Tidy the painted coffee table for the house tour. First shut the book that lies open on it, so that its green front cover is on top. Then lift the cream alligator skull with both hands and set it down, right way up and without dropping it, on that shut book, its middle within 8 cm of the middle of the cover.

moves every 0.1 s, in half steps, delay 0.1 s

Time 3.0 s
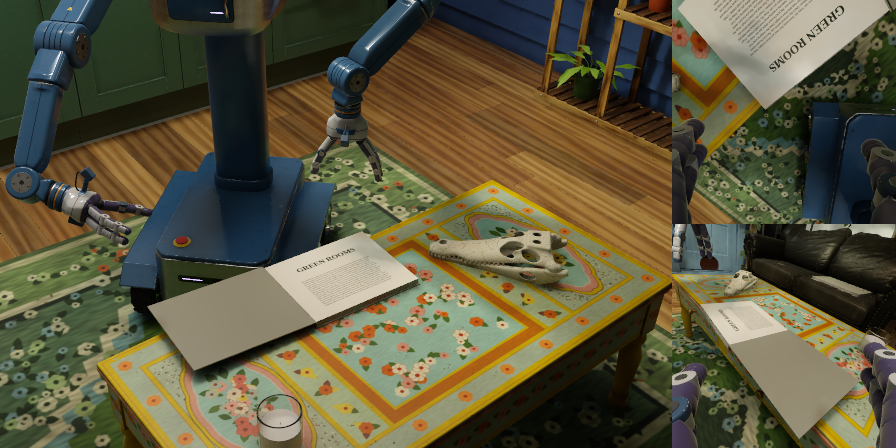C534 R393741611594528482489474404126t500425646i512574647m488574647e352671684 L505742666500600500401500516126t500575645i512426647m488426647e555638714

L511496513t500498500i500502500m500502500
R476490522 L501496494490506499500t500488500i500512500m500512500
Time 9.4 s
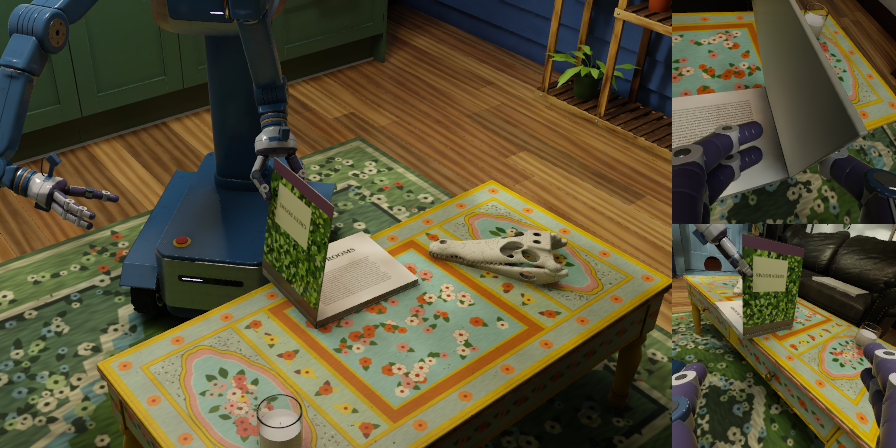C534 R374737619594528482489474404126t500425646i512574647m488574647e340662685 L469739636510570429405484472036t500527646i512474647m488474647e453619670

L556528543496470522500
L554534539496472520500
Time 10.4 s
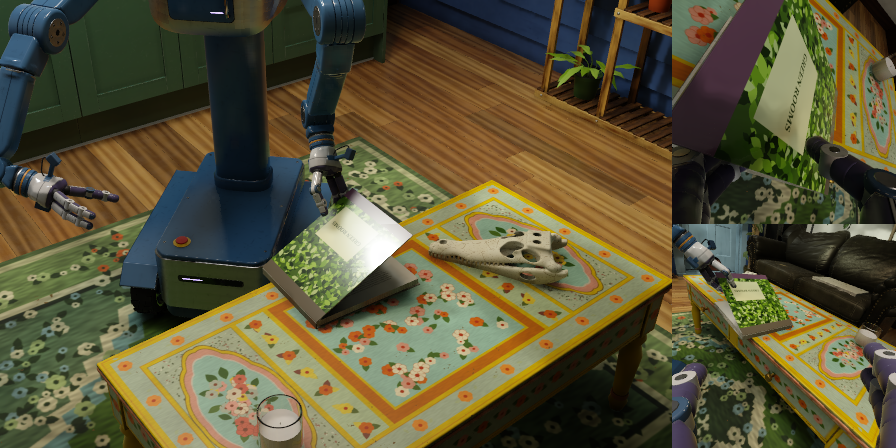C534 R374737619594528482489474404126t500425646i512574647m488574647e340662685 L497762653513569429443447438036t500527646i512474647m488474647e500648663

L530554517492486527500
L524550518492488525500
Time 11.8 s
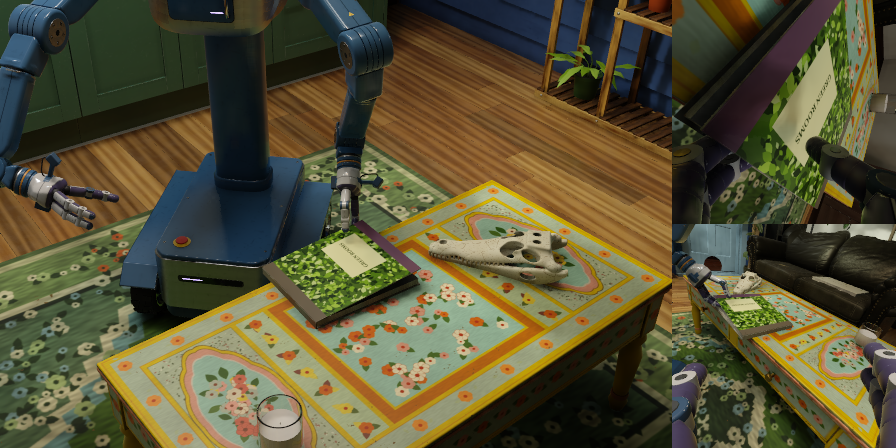C534 R374737619594528482489474404126t500425646i512574647m488574647e340662685 L505778658497565424483425437036t500527645i512474647m488474647e514668671

L483514530
L492512517500502498500
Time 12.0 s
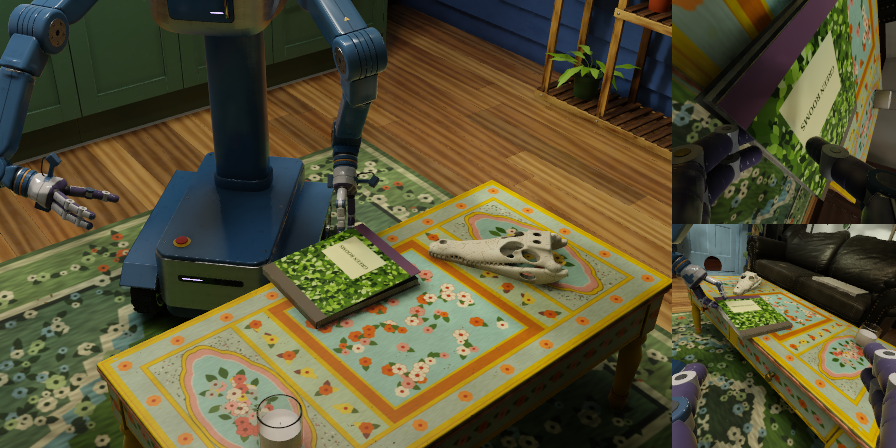C534 R374737619594528482489474404126t500425646i512574647m488574647e340662685 L503779662496566425482425436036t500527645i512475647m488474647e511671671

L497512508500502498500
L497512506
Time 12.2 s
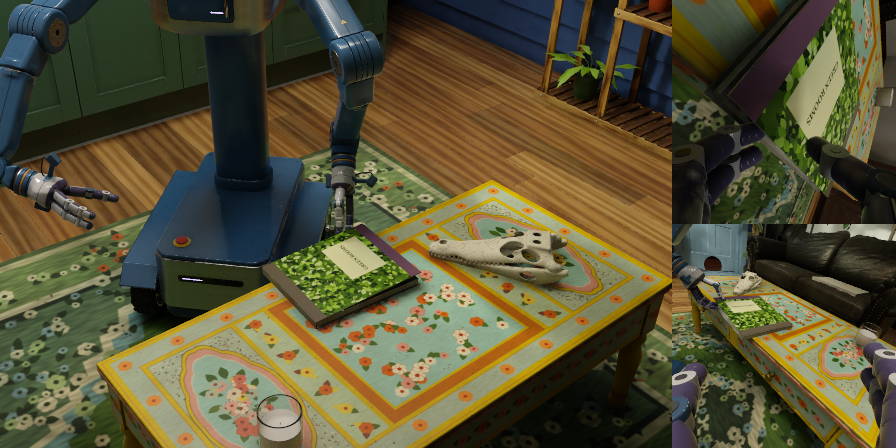C534 R374737619594528482489474404126t500425646i512574647m488574647e340662685 L502780663496565424481425436034t500527645i512478645m488474647e509673671

L496512504502502500500i500495502
L497510506i500493502
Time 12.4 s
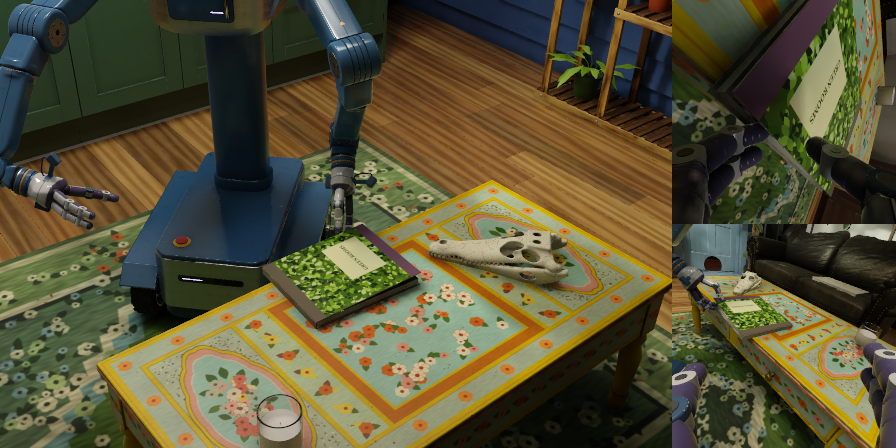C534 R374737619594528482489474404126t500425646i512574647m488574647e340662685 L502781664496566425480426436032t500527645i512481644m488474647e508674671

L488500521i500490503
L479490534500500502500i500488504
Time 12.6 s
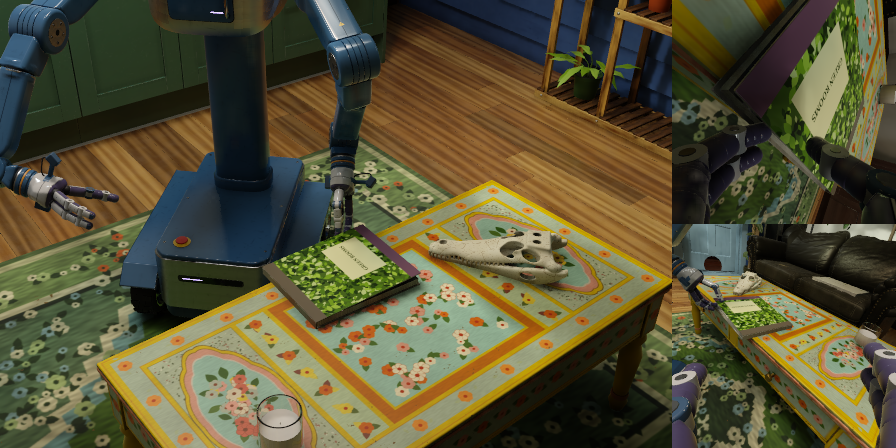C534 R374737619594528482489474404126t500425646i512574647m488574647e340662685 L501781665496566425480426436033t500527645i512480645m488474647e508674671

L482490526i500493502
Li500500499
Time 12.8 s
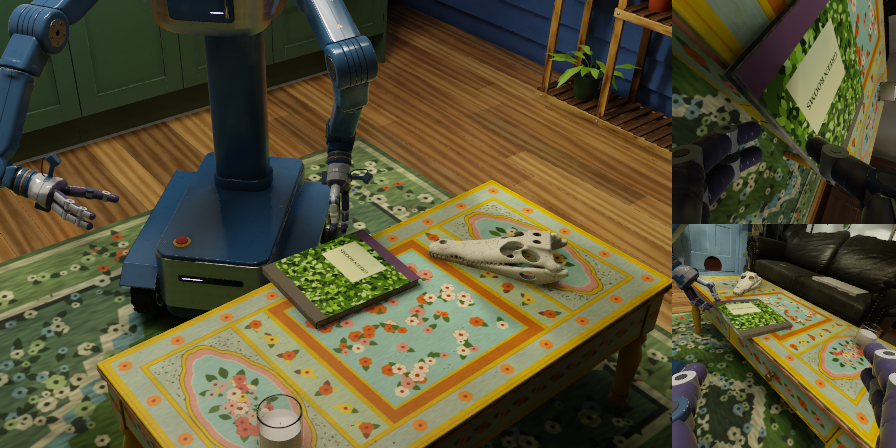C534 R374737619594528482489474404126t500425646i512574647m488574647e340662685 L499779668495566425481426436037t500527645i512471648m488474647e506675670

Li500503499
hold
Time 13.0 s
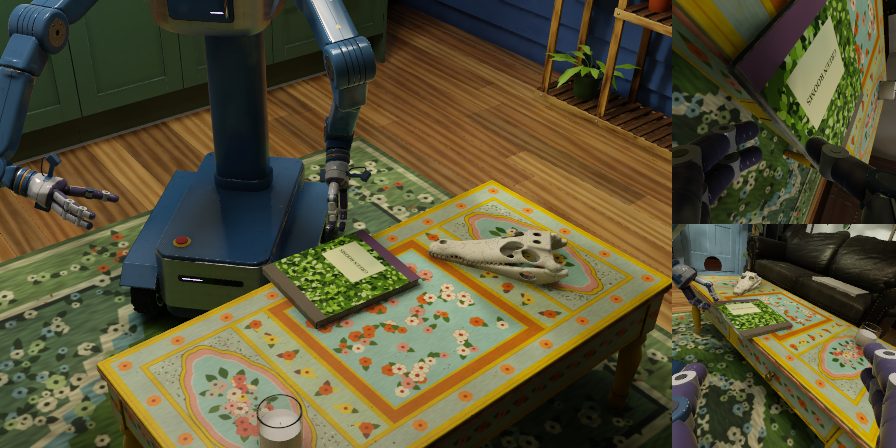C534 R374737619594528482489474404126t500425646i512574647m488574647e340662685 L498779669495566425481426436037t500527645i512472647m488474647e506675670

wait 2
L500502504
L500504504
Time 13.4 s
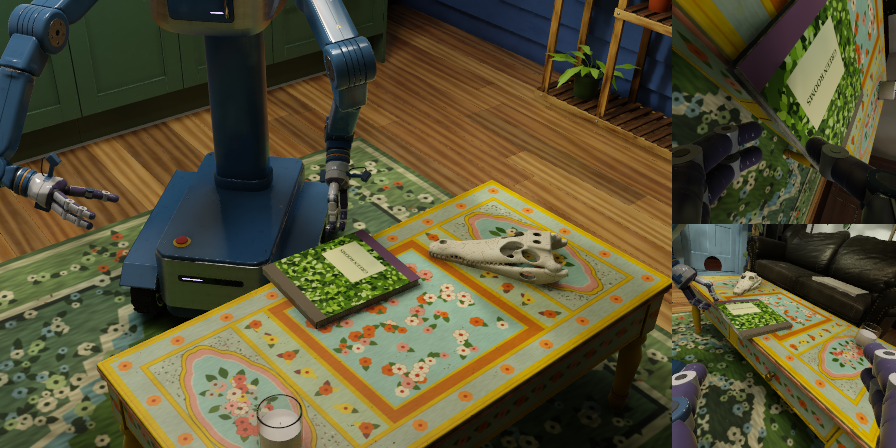C534 R374737619594528482489474404126t500425646i512574647m488574647e340662685 L498779669495566425481426436036t500527645i512474647m488474647e506675670

hold
hold
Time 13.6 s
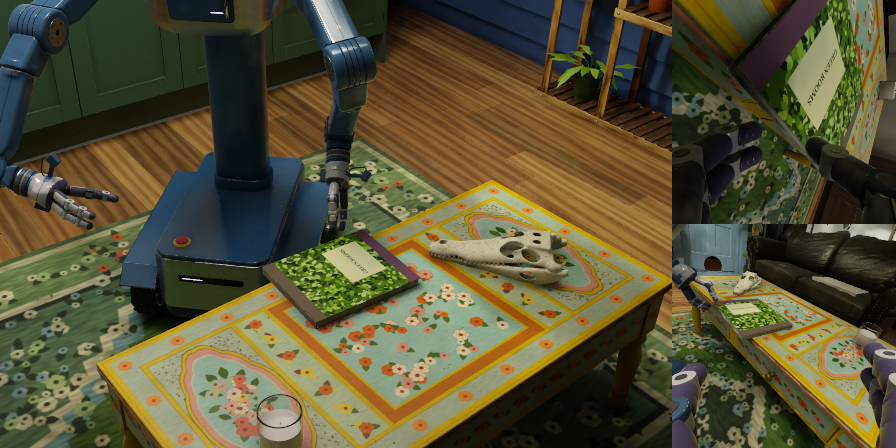C534 R374737619594528482489474404126t500425646i512574647m488574647e340662685 L498780669495566425481426436036t500527645i512474647m488474647e506676670

hold
L526476494505494487500t500512500i500488500m500488500
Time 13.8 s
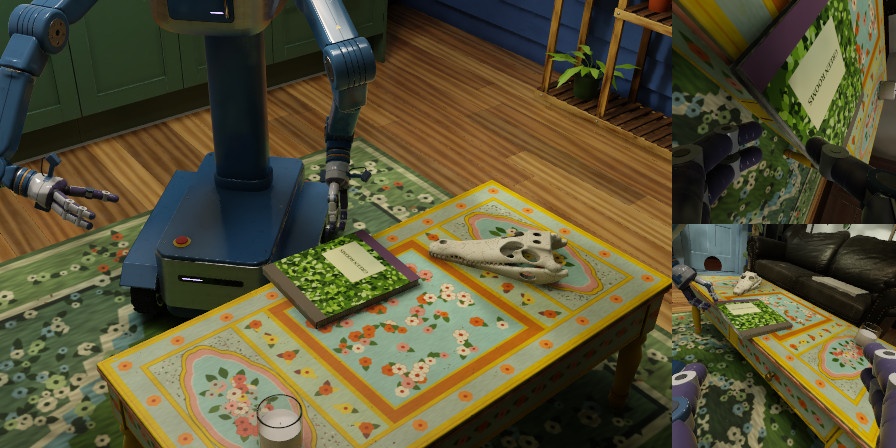C534 R374737619594528482489474404126t500425646i512574647m488574647e340662685 L498780669495566425481426436036t500527645i512474647m488474647e506676670

L553450487512488473500t500524500i500476500m500476500
L563440484515486466500t500535501i500466500m500466500
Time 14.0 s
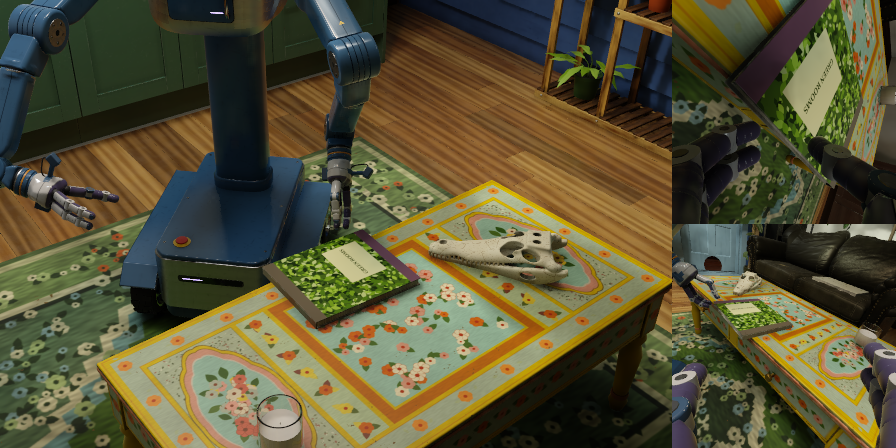C534 R374737619594528482489474404126t500425646i512574647m488574647e340662685 L502776668502568427478429433046t500532645i512469647m488469647e508673670

L563444484515486466500t500531500i500471499m500470499
L565450482513486469500t500519499i500480499m500480499
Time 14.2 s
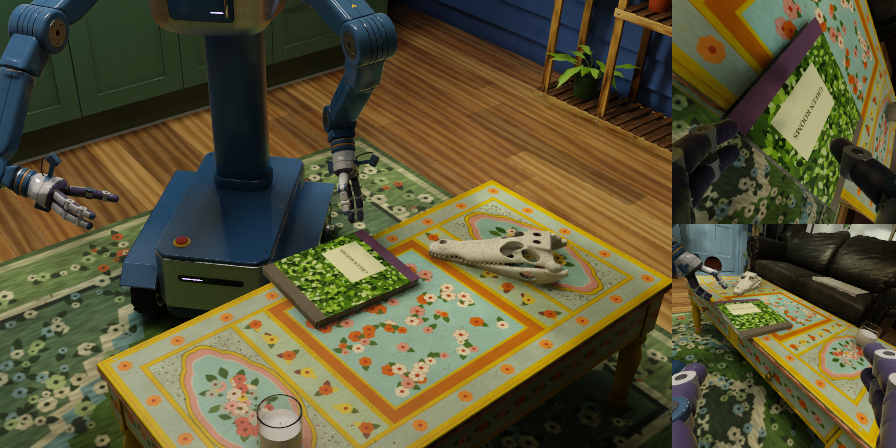C534 R374737619594528482490474404126t500425646i512574647m488574647e340663685 L509770666514571431473436428089t500554647i512448648m488448648e516662671

L564452480513486469500t500509499
L568454480515484468500
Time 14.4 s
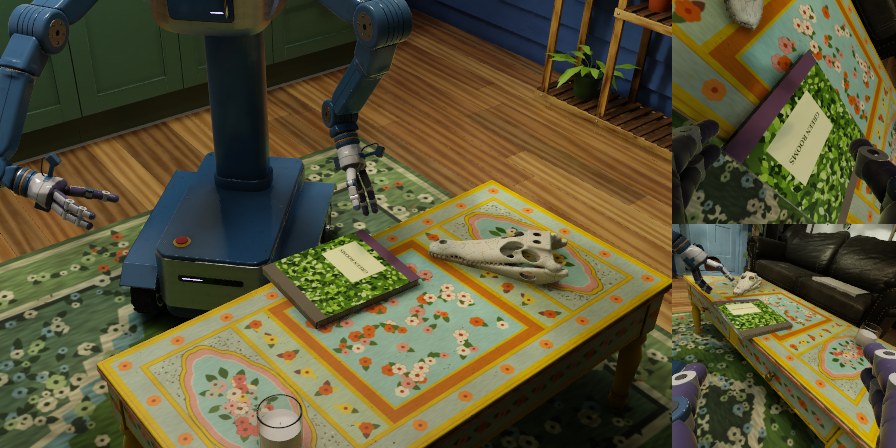C534 R374737619594528482490474404126t500425646i512574647m488574647e340663685 L518763663529572437469445422114t500566646i512435647m488435647e526650675

L570456479515486470500
L572456479517486470500
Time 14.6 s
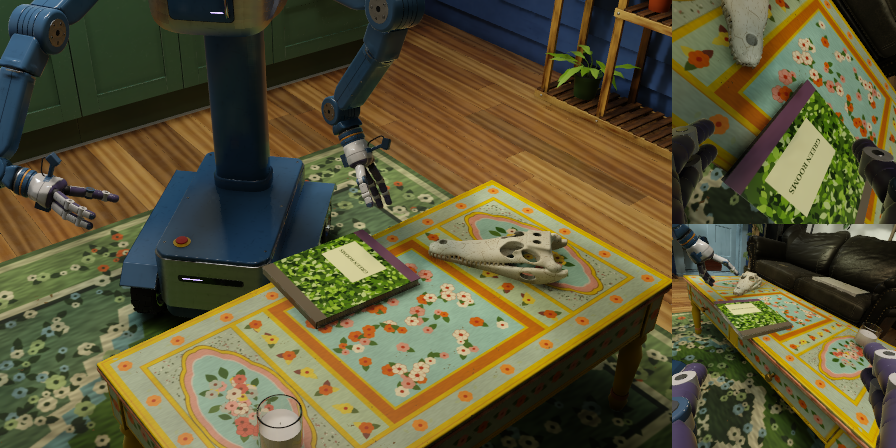C534 R374737619594528482490474404126t500425646i512574647m488574647e340663685 L526758661540572444468454418116t500568646i512434647m488434647e533644680

L576458479517486470500
L578456479517488470500t500499500
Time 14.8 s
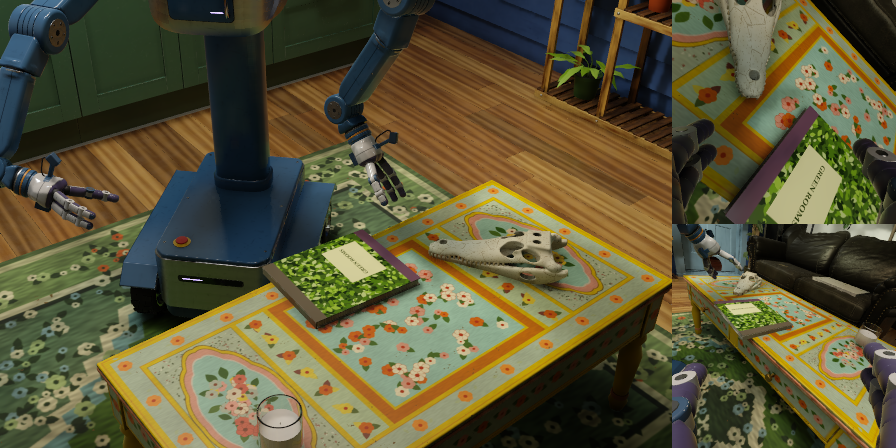C534 R374737619594528482490474404126t500425646i512574647m488574647e340663685 L534754658551571451468463413117t500568645i512434647m488434647e537640685

L582454478517488470500
L585452482519488472500
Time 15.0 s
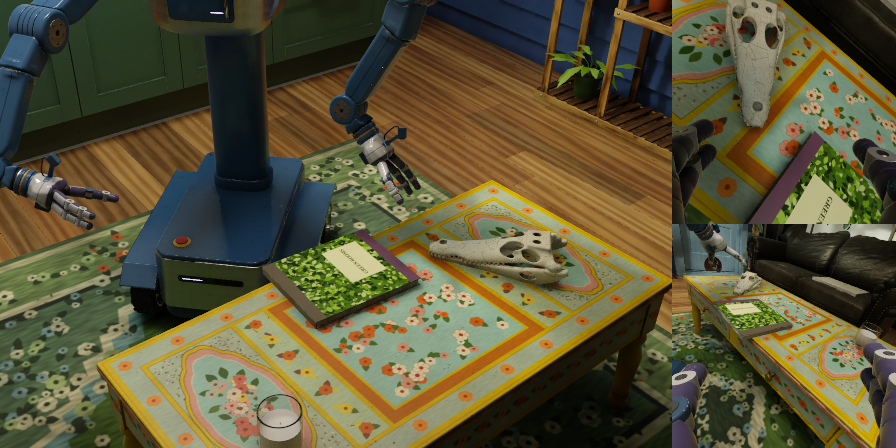C534 R374737619594528482490474404126t500425646i512574647m488574647e340663685 L540750656558569456468470410116t500567645i512434647m488434647e540638688

L589450482519486472500
L587450482520488474500
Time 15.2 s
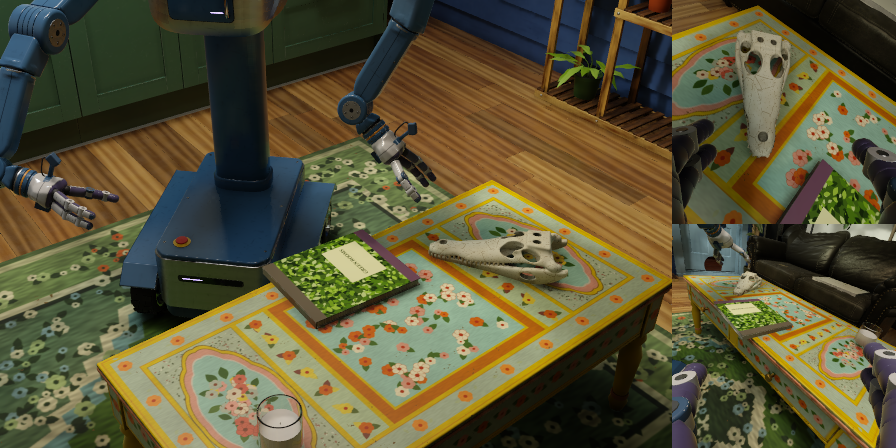C534 R374737619594528482490474404126t500425646i512574647m488574647e340663685 L551744654568565466470482406116t500567645i512434647m488434647e546636696

L589446482522488476500
L591444483522488476500
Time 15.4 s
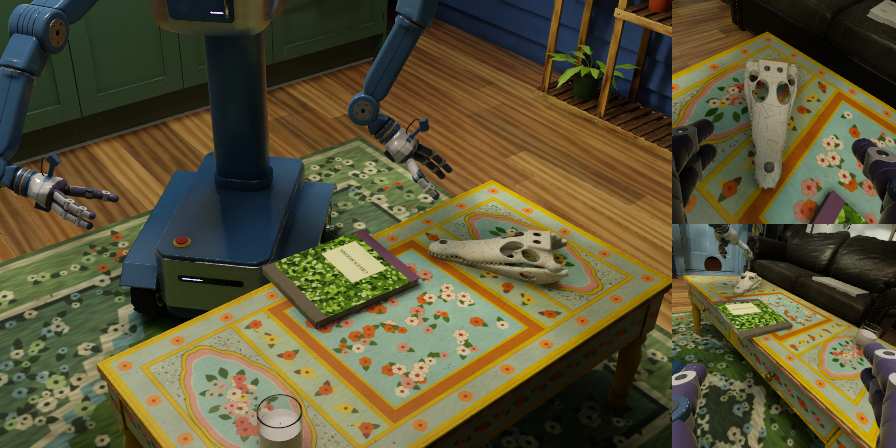C534 R374737619594528482490474404126t500425646i512574647m488574647e340663685 L558740652573562472472489405116t500567645i512434647m488434647e547635698

L589444488520490478500
L556464497513494487500
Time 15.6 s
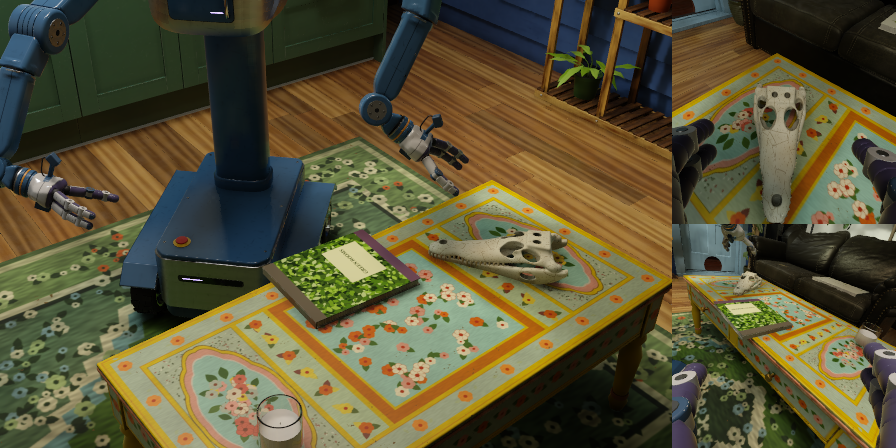C534 R374737619594528482489474404126t500425646i512574647m488574647e340662685 L570733649580557482477501403116t500567645i512434647m488434647e549634702

L522484504
hold
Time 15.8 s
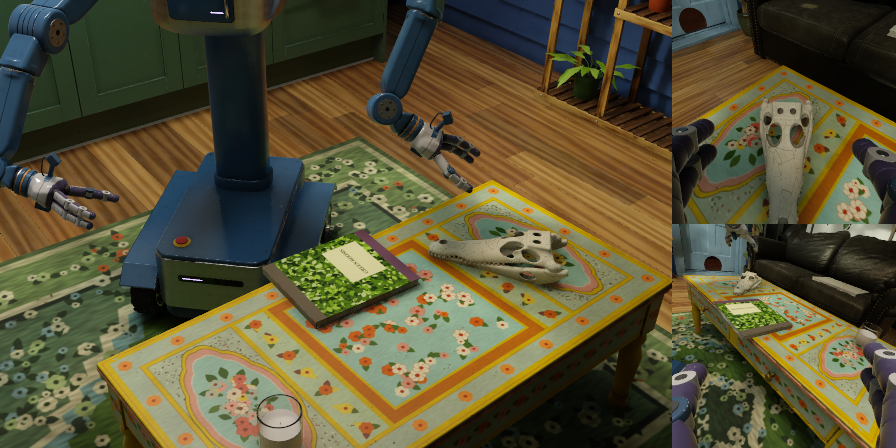C534 R374737619594528482490474404126t500425646i512574647m488574647e340662685 L572731648582556484478503402116t500567645i512434647m488434647e550634703

hold
R503498508 L505498510
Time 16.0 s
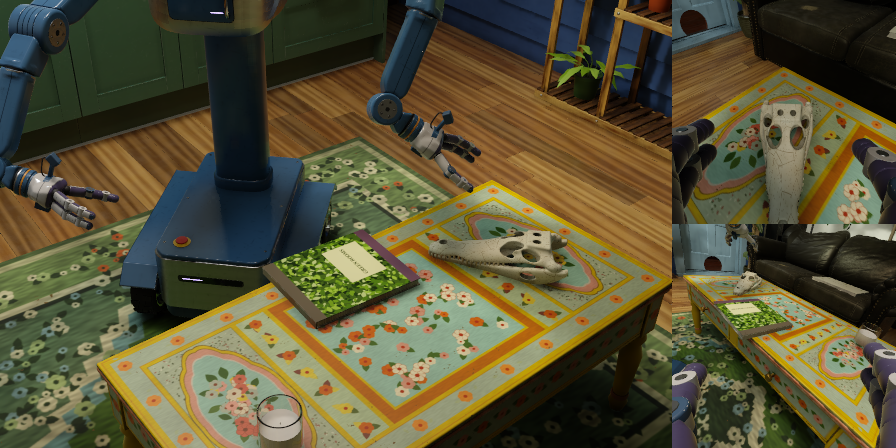C534 R374737619594528482489474404126t500425646i512574647m488574647e340662685 L572731648582555484478504402116t500567645i512434647m488434647e549634702

R503504508e507546507 L505504510e470488459
R503516508e507558507 L505516508e470500459
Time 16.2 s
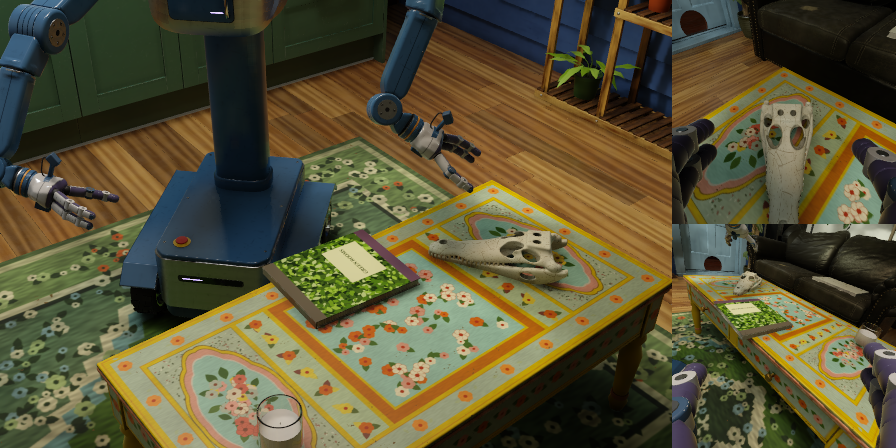C534 R374737619594528482489474404126t500425646i512574647m488574647e340662685 L572731649582555484478503402116t500567645i512434647m488434647e549634702

R503530506e507570507 L505528506e472514460
R503542506e507584507 L505540508e470522459
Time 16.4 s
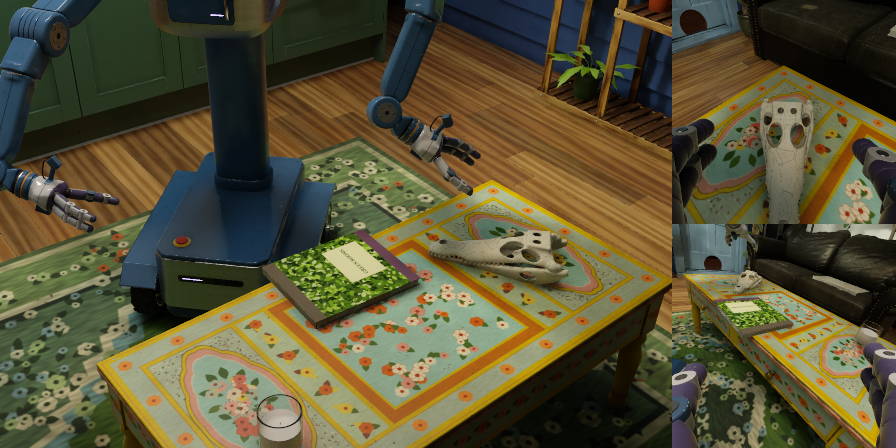C534 R374740619594528482490474404126t500425646i512574647m488574647e340664685 L572734649582555483478503403116t500567645i512434647m488434647e549636702

R501548508e507596511 L505548508e463524447
R501544508e507590511 L505544508e463522449
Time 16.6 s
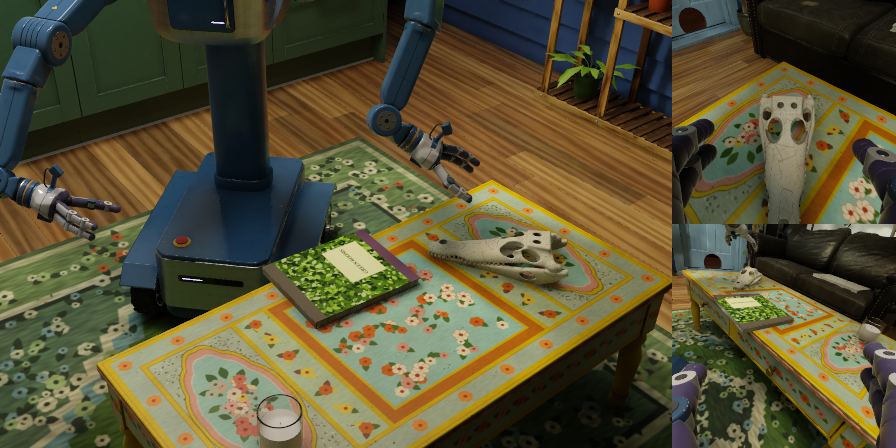C534 R374745619594528482490474404126t500425646i512574647m488574647e340670686 L572739649582555483478503402116t500567645i512434647m488434647e549640701

R503540508e507582509 L503538506e470522459
R503536508e507578509 L503536506e472524462
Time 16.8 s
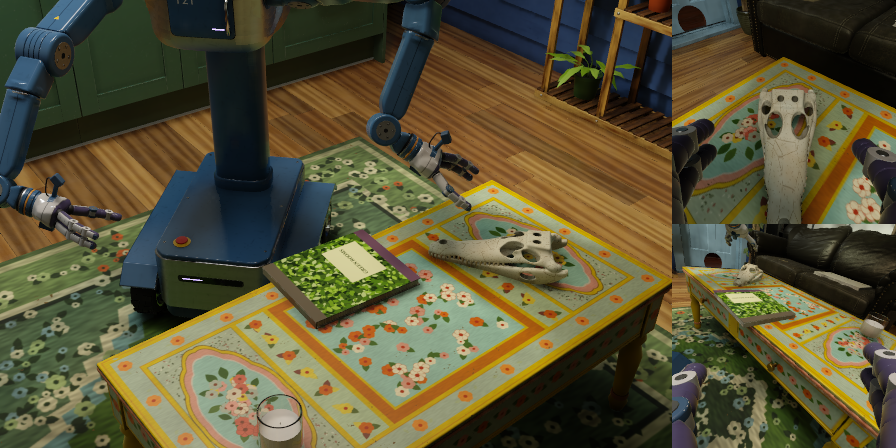C534 R374751619594528482490474404126t500425646i512574647m488574647e341678686 L572745649582555483478503402116t500567645i512434647m488434647e547646699

R503534508e505574508 L505536508e475528466
R503534508e505574508 L505536506e475528466
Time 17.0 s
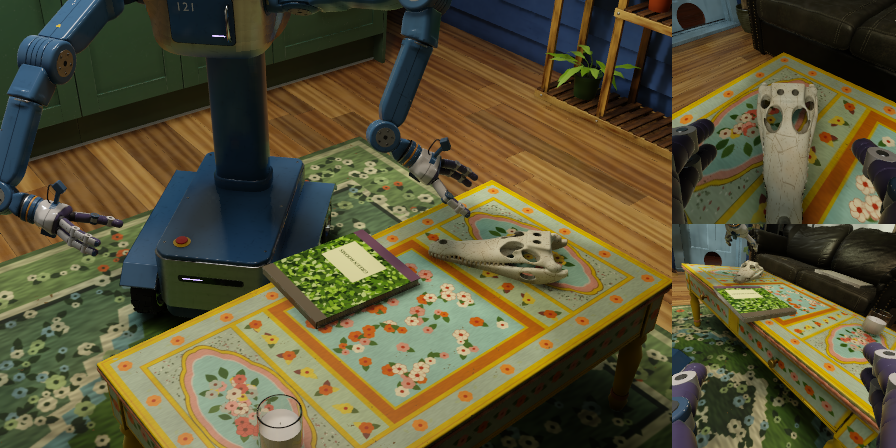C534 R374754619594528482490474404126t500425646i512574647m488574647e341680686 L572749649582555483478503403116t500567645i512434647m488434647e547648699

R503538508e505576508 L505538506e475528466
R501538508e505576508 L503538506e475528468
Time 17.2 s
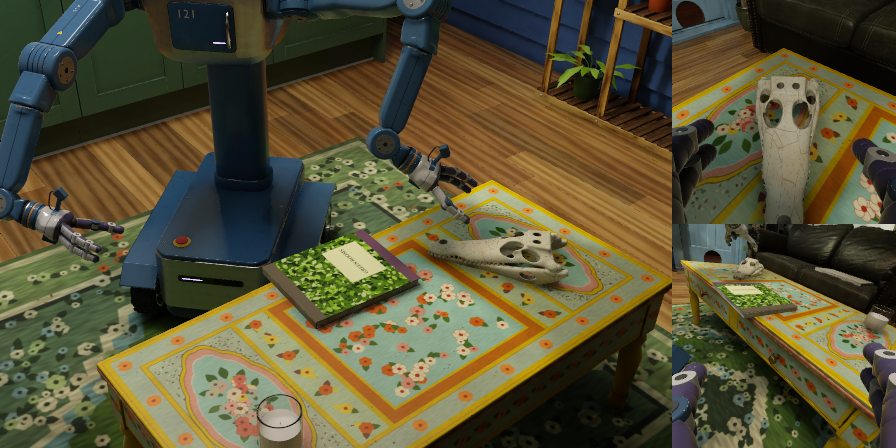C534 R374759619594528482490474404126t500425646i512574647m488574647e341684686 L572753649582555483478503403116t500567645i512434647m488434647e547652699

R501538508e505576508 L503538506e475530468
R503538508e505576508 L503538506e477530468
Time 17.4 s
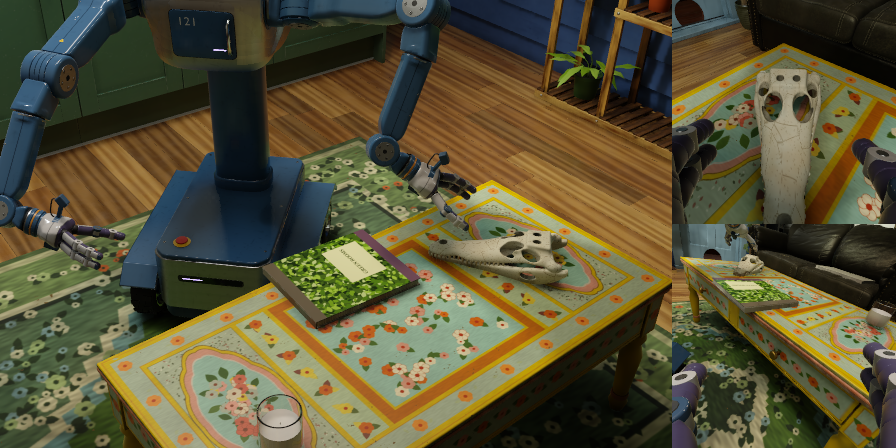C534 R374764619594528482489474404126t500425646i512574647m488574647e341691686 L572758649582555484478503403116t500567645i512434647m488434647e547659699

R503538508e507576507 L505538506e477530470
R503538508e505578508 L505540508e475530468
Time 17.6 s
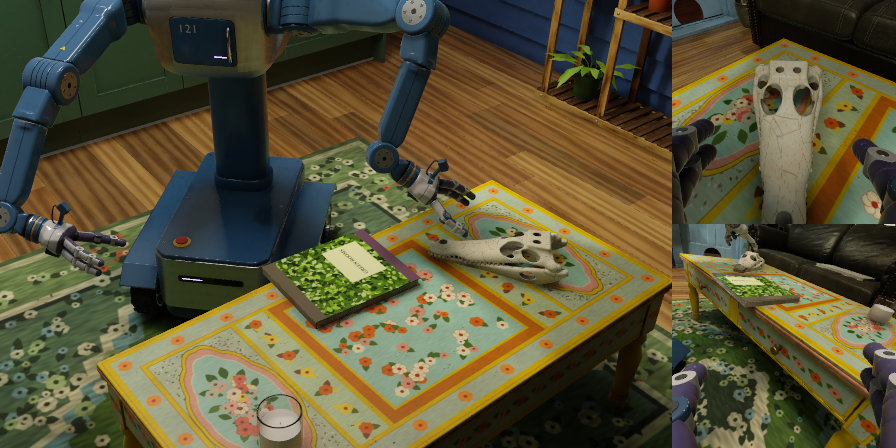C534 R374769619594528482489474404126t500425646i512574647m488574647e341696686 L572763649582555484478504403116t500567645i512434647m488434647e547663699

R501534508e505570508 L503534506e479528472
R501524508e502556504 L503524506e487528485
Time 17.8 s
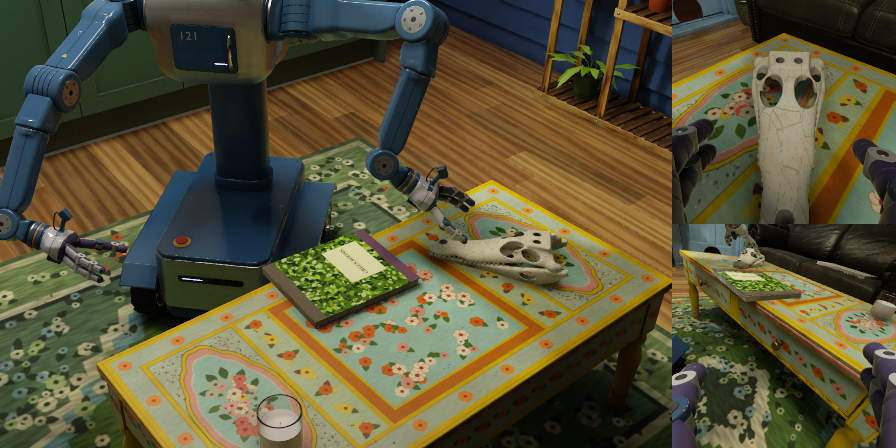C534 R374772619594528482490474404126t500425646i512574647m488574647e341698686 L572766649582555484478504403116t500567645i512434647m488434647e547665699

R503510508 Le486512483
L505500506
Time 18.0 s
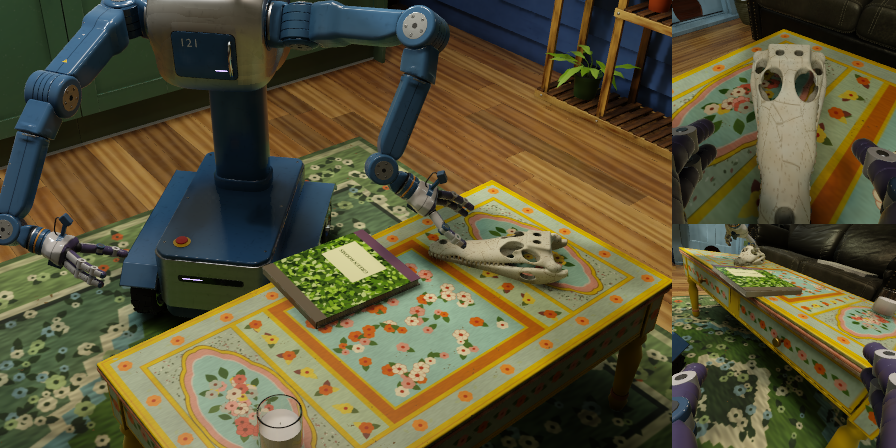C534 R374775619594528482489474404126t500425646i512574647m488574647e340701686 L572769649582555484478504403116t500567645i512434647m488434647e548670700

hold
hold
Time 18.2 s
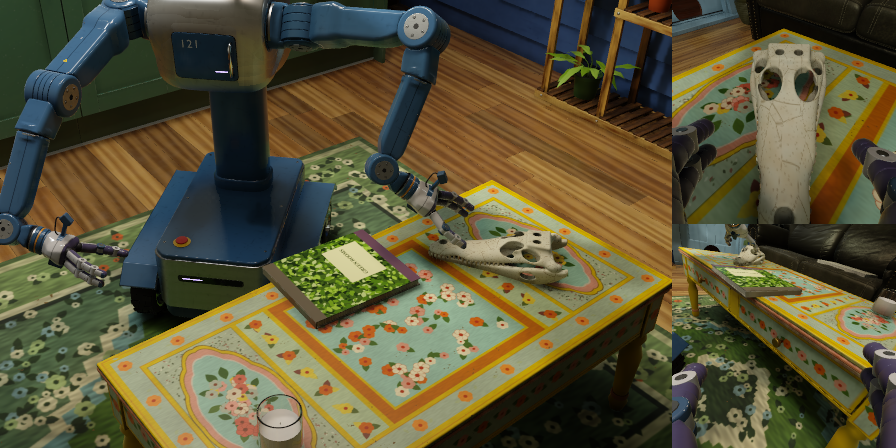C534 R374774619594528482489474404126t500425646i512574647m488574647e340701685 L572768648582555483478503403116t500567645i512434647m488434647e548671701

hold
L516526504496506504500
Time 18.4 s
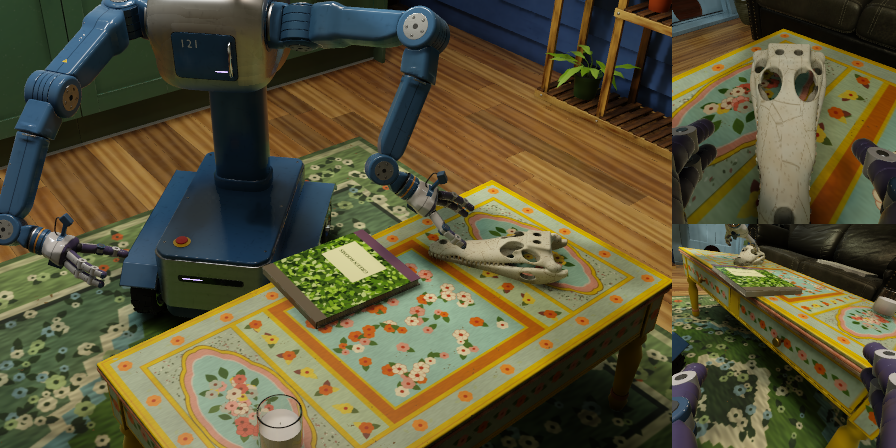C534 R374774619594528482489474404126t500425646i512574647m488574647e340701685 L572769648582555484478503403116t500567645i512434647m488434647e548671701

L528552499495512511500
L532560499495512511500
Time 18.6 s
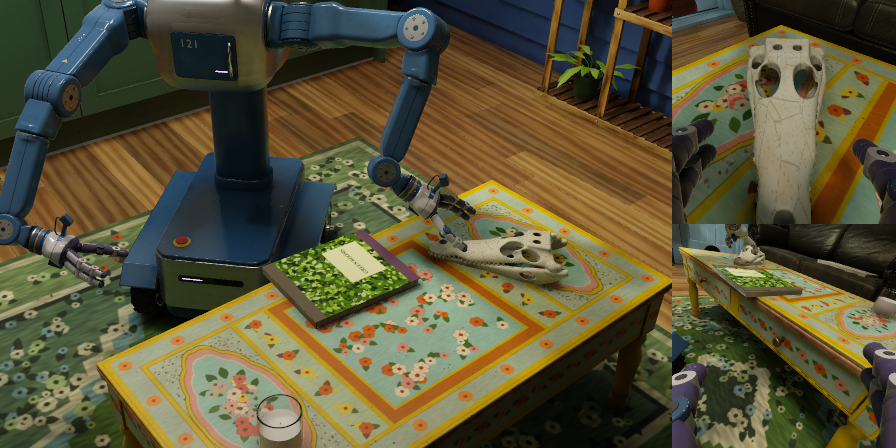C534 R374774619594528482489474404126t500425646i512574647m488574647e340701685 L575775648579557479474501403116t500567645i512434647m488434647e549673701

R501498506 L526550500497508508500
L520542500499504506500
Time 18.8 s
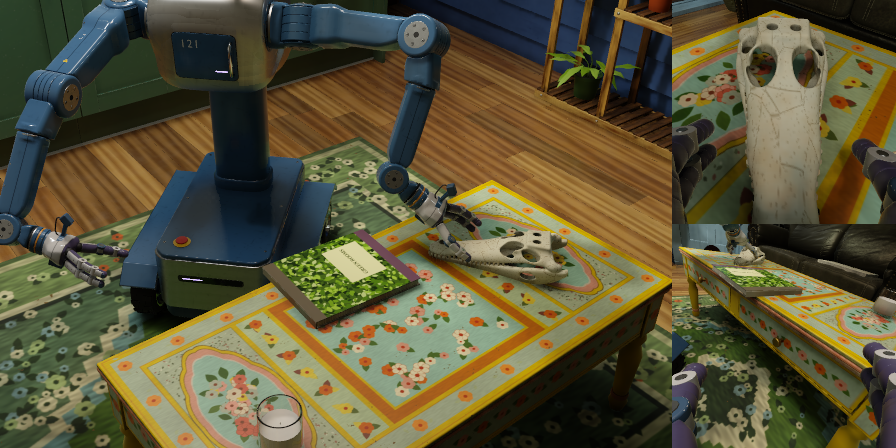C534 R374774619594528482489474404126t500425646i512574647m488574647e340701685 L577779647577559476471499404116t500567645i512434647m488434647e548674700

L516532499500502504500
L510518501
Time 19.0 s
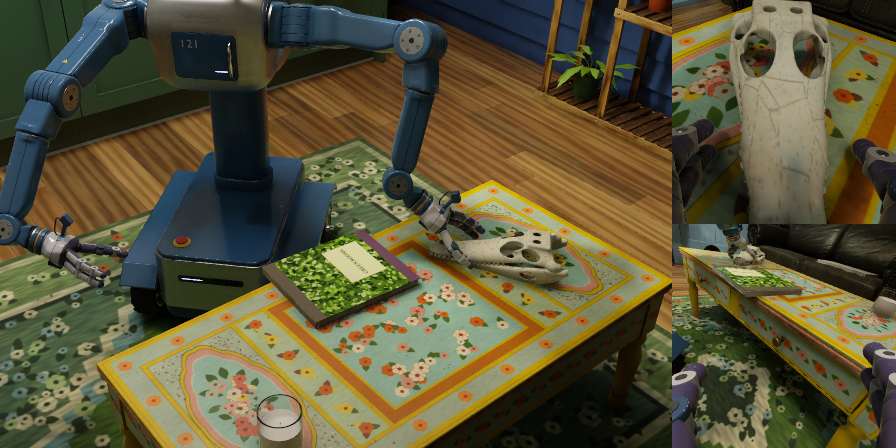C534 R374774619594528482489474404126t500425646i512574647m488574647e340701686 L579783647576560475470498404116t500567645i512434647m488434647e546675697

hold
hold
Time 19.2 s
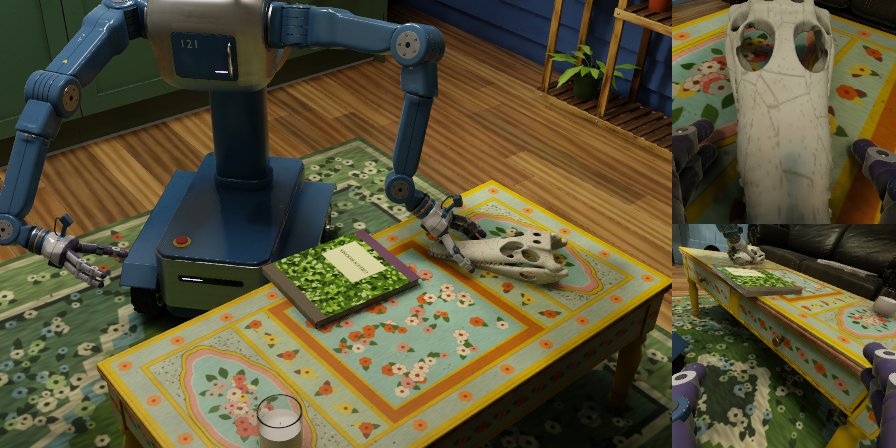C534 R374775619594528482489474404126t500425646i512574647m488574647e340701686 L579785647576561475470499405116t500567645i512434647m488434647e545676694

hold
hold
L502496504
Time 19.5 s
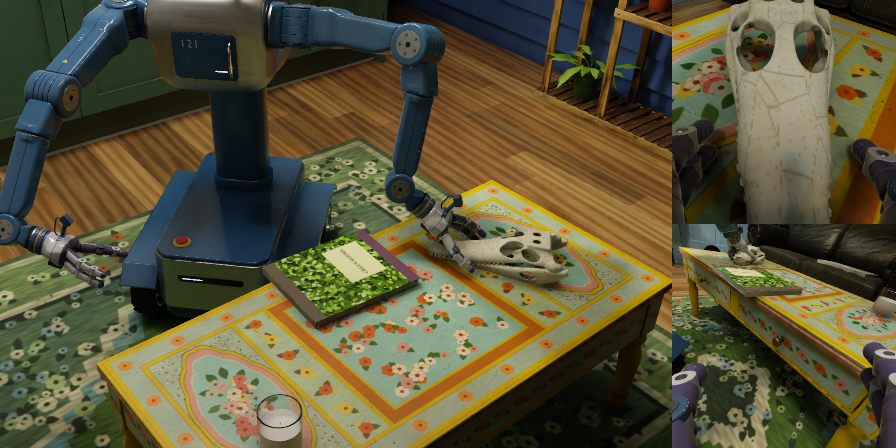C534 R374774619594528482489474404126t500425646i512574647m488574647e340701686 L579785647576561475470498405116t500567645i512434647m488434647e545676694

L505496506
hold
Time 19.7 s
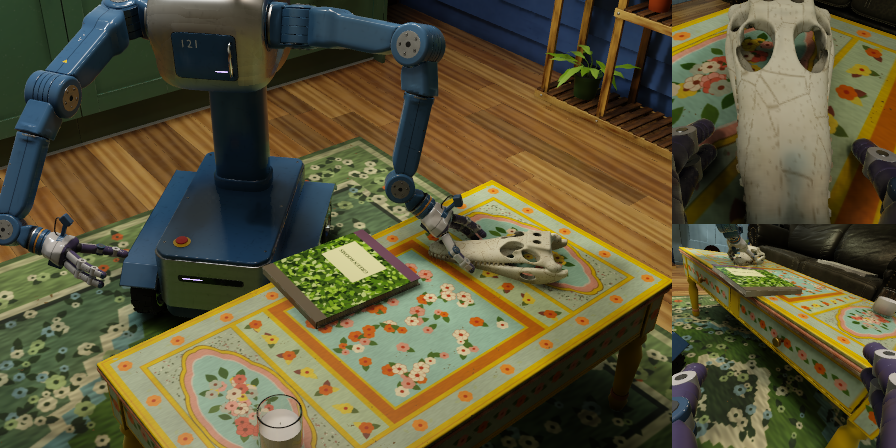C534 R374774619594528482489474404126t500425646i512574647m488574647e340701686 L579785646576561475470498405116t500567645i512434647m488434647e545676694

L503498506
hold
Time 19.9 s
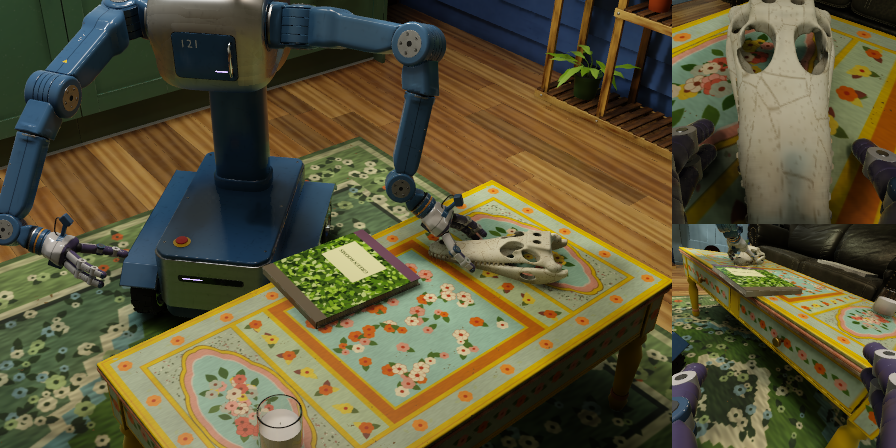C534 R374774619594528482489474404126t500425646i512574647m488574647e340701686 L580785647576561475470498405116t500567645i512434647m488434647e545676695

hold
Rt500511500i500488500m500488500 Lt500488500i500512500m500511500
Rt500512500
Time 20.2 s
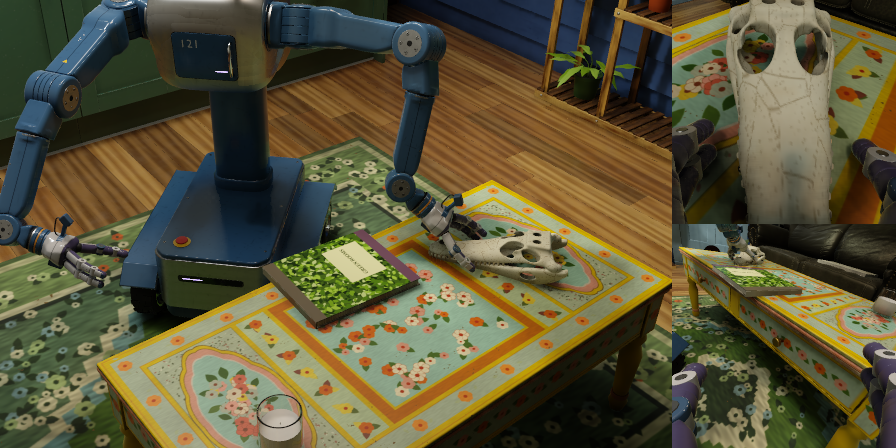C534 R374774619594528482489474404126t500425646i512574647m488574647e340701686 L580784647576561475470498405116t500567645i512434647m488434647e545676695

Rt500511500i500489500m500489500 Li500512500m500511500
Rt500508499 Lt500494500i500512500m500511500
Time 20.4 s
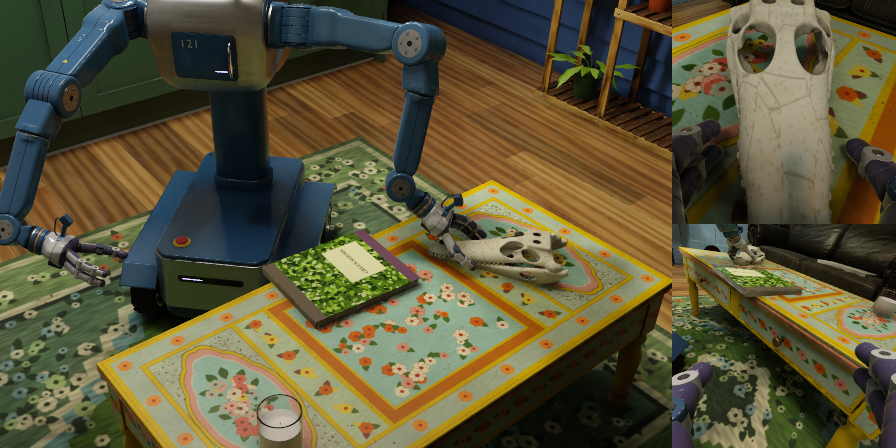C534 R374775619594528482489474404114t500433646i512564647m488564647e340701686 L580785647576561475470498405099t500559646i512442647m488442647e545676695

Rt500506500i500496500m500496500 Lt500496500i500512500m500512500
Lt500496500i500512500m500511500
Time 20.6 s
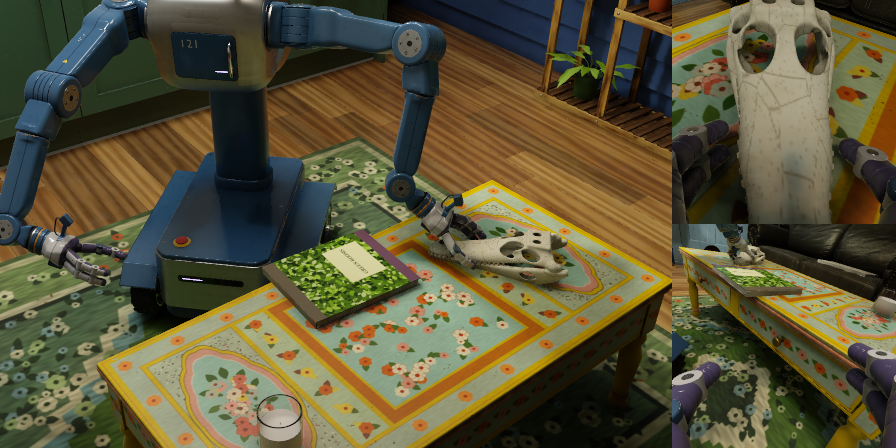C534 R374775619594528482489474404105t500438646i512561647m488561647e340701686 L580785647576561475470498405091t500555646i512448647m488447647e545676695

Rt500499500i500496500m500496500 Lt500494500i500512500m500512500
Rt500500499 Lt500492500i500510500m500511500
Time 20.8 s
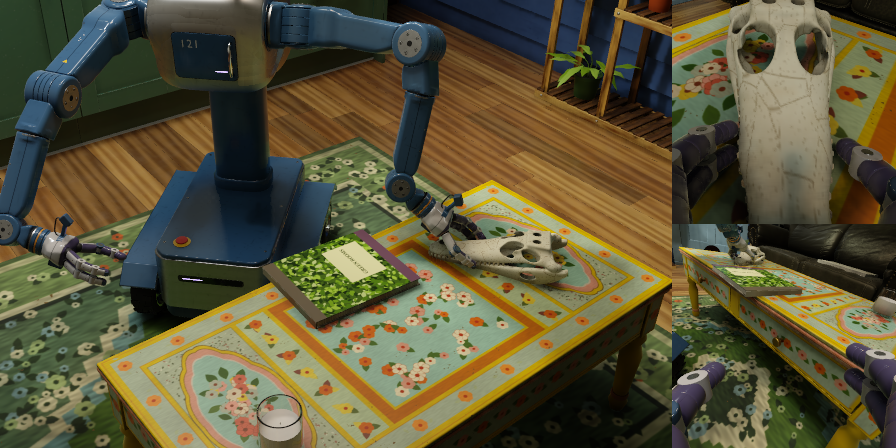C534 R374775619594528482489474404100t500442646i512559647m488559647e340701686 L580785647576561475470498405081t500553646i512456647m488455647e545676695

Rt500501500 Lt500491500i500499500m500505500
Rt500511501i500492501m500492501 Lt500501500i500501500m500500499
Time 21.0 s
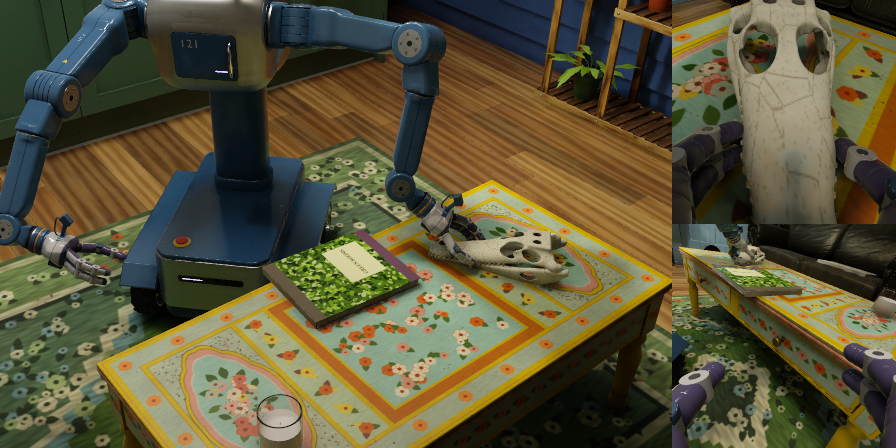C534 R374774619594528482489474404099t500441646i512557647m488557647e340701686 L580785647576561475470498405072t500549646i512460647m488461647e545676695

Rt500503501i500498500m500498500 Lt500490500i500510499m500508499
Rt500509500i500493500m500493500 Lt500478498i500521497m500519497
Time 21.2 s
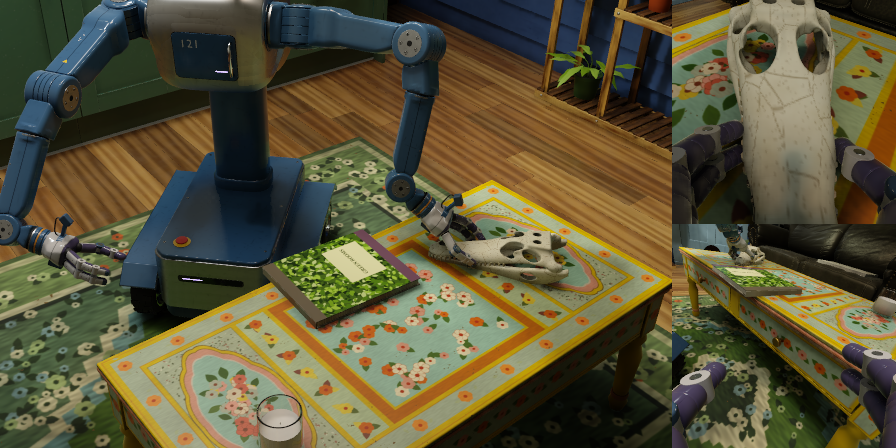C534 R374775619594528482489474404095t500444646i512556647m488556647e340701686 L580785647576561475470498405073t500549646i512458647m488460647e545676695

Rt500495499i500504499m500504499 Lt500468494i500526494m500525495
Li500525495
